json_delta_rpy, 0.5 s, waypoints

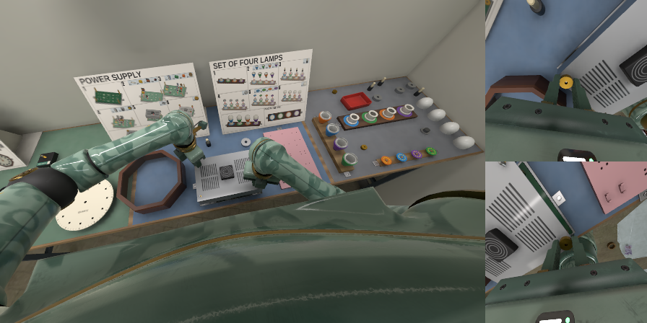R 280 -111 71, 0 1 -100, -37 -93 -1, 23. L 415 105 72, 0 1 -100, -85 -53 -1, 24. Base. Camera 101 -12 629, 44 -9 -89, -21 -98 0

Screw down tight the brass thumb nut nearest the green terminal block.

{"right": {"position": {"x": -0.1, "y": -1.8, "z": -1.3}, "rotation": {"roll": 0.0, "pitch": 0.1, "yaw": -24.4}, "grip": 0.13}, "left": {"position": {"x": 0.2, "y": 0.1, "z": -0.3}, "rotation": {"roll": 0.0, "pitch": 0.2, "yaw": -24.3}, "grip": 0.13}, "base": {"forward": 0.0, "left": 0.1, "turn_left": 0.0}}
